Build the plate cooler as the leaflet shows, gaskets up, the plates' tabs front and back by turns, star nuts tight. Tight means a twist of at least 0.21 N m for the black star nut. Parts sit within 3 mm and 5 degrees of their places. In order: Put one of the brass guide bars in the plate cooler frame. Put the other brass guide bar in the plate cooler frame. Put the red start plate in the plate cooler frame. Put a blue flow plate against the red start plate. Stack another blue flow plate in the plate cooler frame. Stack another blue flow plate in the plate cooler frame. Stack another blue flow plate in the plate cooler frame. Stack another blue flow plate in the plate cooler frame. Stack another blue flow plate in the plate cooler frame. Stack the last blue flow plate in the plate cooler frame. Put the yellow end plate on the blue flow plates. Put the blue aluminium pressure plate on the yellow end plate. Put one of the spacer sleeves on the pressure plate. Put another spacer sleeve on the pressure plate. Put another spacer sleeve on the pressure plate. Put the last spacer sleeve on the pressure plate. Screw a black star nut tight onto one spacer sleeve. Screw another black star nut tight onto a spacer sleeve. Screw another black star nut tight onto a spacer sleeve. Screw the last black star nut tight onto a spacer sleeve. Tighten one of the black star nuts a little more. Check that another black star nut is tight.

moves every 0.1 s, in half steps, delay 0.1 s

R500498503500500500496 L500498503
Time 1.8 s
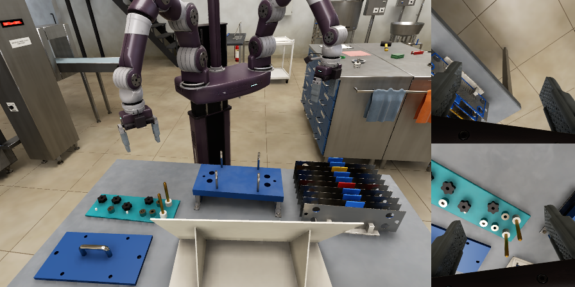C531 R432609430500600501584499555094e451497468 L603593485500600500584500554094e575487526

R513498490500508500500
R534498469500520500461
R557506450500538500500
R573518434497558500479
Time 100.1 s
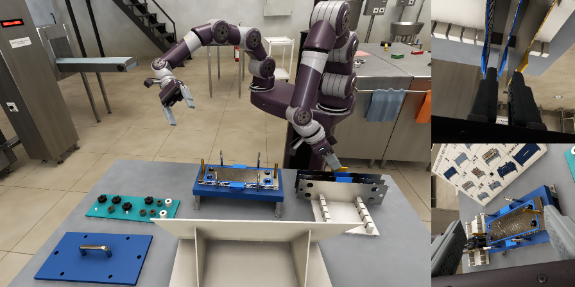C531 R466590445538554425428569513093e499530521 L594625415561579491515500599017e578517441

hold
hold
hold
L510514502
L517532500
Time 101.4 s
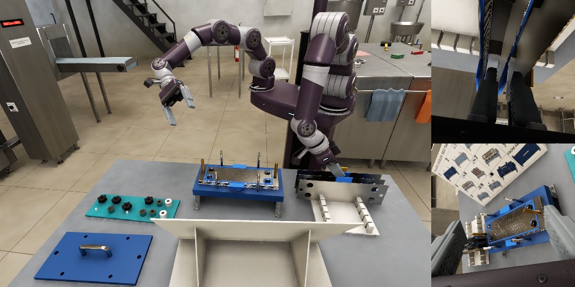C531 R466590445538554425428569513093e499530521 L599634414561579491515500599017e577523435

hold
hold
hold
L501488501
L501472501
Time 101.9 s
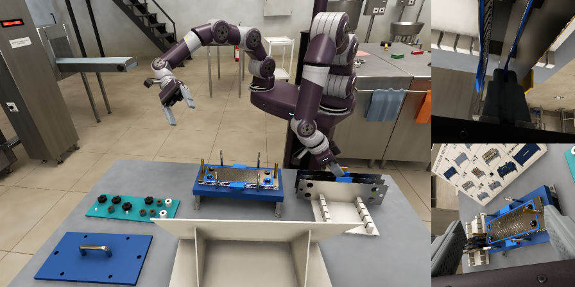C531 R466590445538554425428569513093e499530521 L599634414561579491515500599002e577523435

L501452501
L501436501
L501420501
L501404501
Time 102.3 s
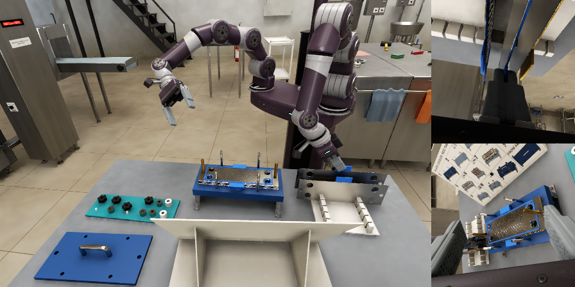C531 R466590445538554425428569513093e499530521 L599626414561579491515500599002e581517440

L501406501
L501422501
L501448501
hold
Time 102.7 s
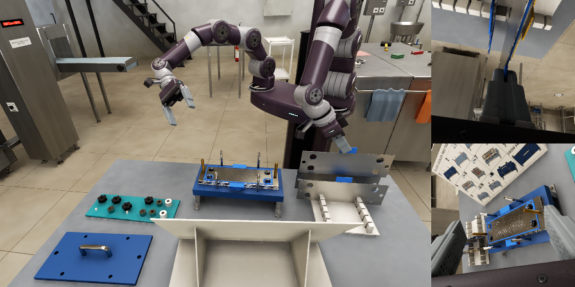C531 R466590445538554425428569513093e499530521 L599608414560579490515500599002e589506450

L501494499
hold
hold
L493488501502514493500
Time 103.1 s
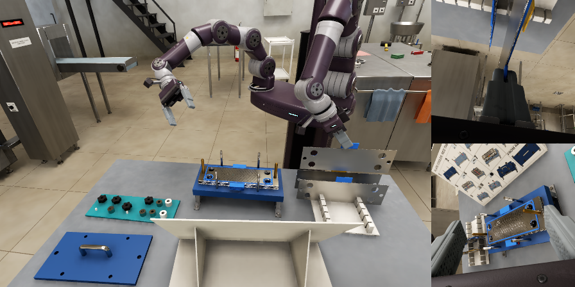C531 R466590445538554425428569513093e499531521 L599605414561579491515500599002e590505451

L483478503504530487500
L467478504507548479500
L458484502509558475500
L452490502509564469500
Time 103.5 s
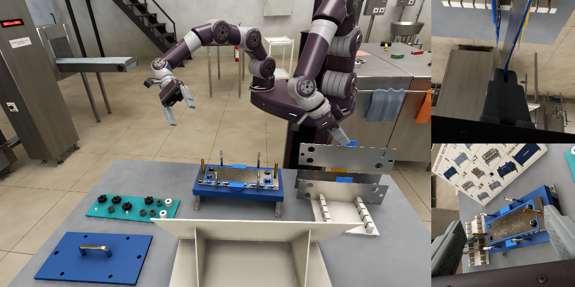C531 R467590445538554425428569513093e499530521 L595602414565574480534495594002e587505454

L449494502508566465500
L449496502505564462500
L446498502503562460500
L443500502502562462500
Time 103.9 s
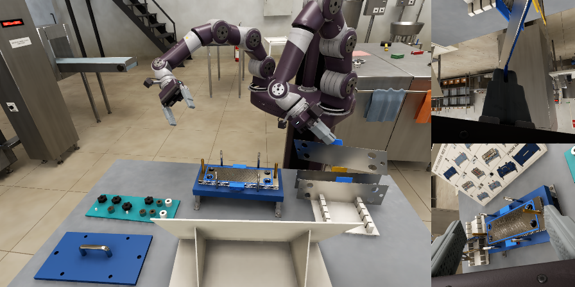C531 R466590445538554425428569513093e499530521 L584601414566558453569478569002e577508459

L442502504500562460500
L442504504498562458500
L439506506495562458500
L435506508492562457500
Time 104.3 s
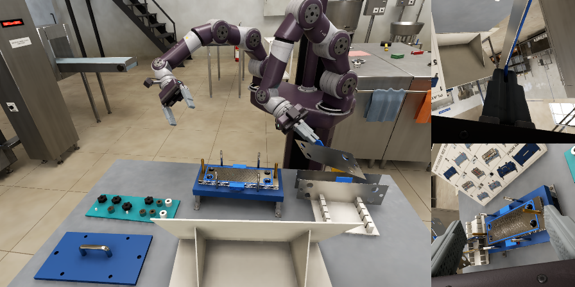C531 R466590445538554425428569513093e499530521 L571601415553540425582454534002e565515466

L433508509492562457500
L432508513491560456500
L430510518488560456500
L426512522485560459500
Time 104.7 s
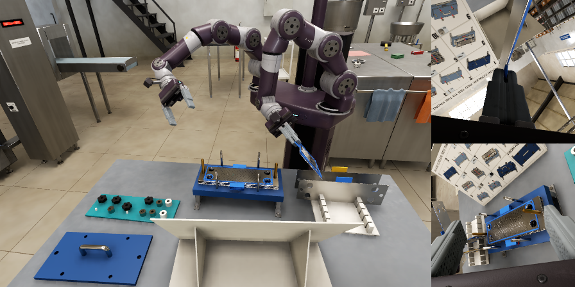C531 R466590445538554425428569513093e499530521 L559603417529524407575434506002e556523474

L425516523484560457500
L423518527482560459500
Re499504499 L422520532479560459500e463552517
L423524539478560460500
